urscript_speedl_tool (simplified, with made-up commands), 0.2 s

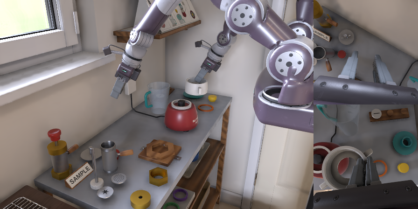R 187 398 1162, -43 86 28, 36 -12 93, 10. L -151 356 899, -45 89 7, 15 0 99, 36. Base. Camera 575, -1 41 91, 100 2 0

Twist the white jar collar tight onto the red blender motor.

right: speedl(in_tool([-0.019, -0.114, -0.044, 0.16, 0.00, -0.27]), a=5)
right: rq_move(255)
left: speedl(in_tool([0.000, 0.000, 0.000, 0.00, 0.00, 0.00]), a=5)
left: rq_move(157)
set_base([0.000, 0.000, 0.00])
